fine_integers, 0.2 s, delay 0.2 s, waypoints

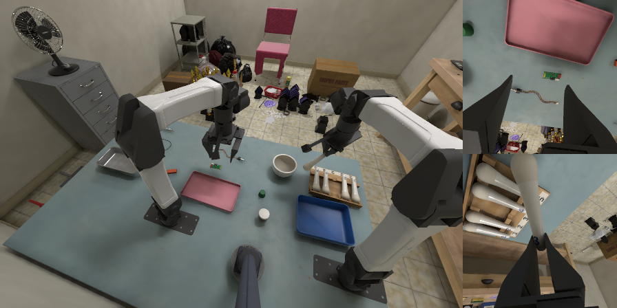R 417 -195 142, 29 -22 -93, 71 70 6, 14. L 269 175 154, -2 1 -100, -2 100 1, 75. Camera -87 23 641, 61 19 -77, 30 -95 0
41666,-19472,14203,10931,25493,-1230,1417,26885,17472,15421,279,-31207,-81,7500

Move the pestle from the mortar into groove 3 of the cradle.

42203,-24551,11203,7006,29419,-1755,437,26863,17445,15371,300,-31199,-90,7500
